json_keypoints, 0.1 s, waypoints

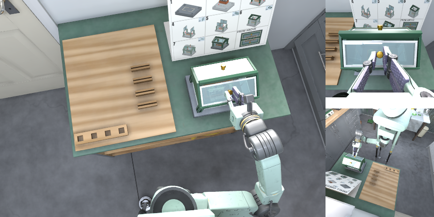R 573 -236 186, 76 9 -65, 12 -99 -1, 15. Base. Camera 354 26 1035, 22 -2 -98, -7 -100 1
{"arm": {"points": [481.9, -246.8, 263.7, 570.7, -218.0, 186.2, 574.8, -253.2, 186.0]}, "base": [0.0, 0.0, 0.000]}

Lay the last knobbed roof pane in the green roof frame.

{"arm": {"points": [482.9, -247.0, 263.4, 570.8, -212.5, 185.9, 576.3, -257.8, 185.5]}, "base": [0.1, 0.0, 0.000]}
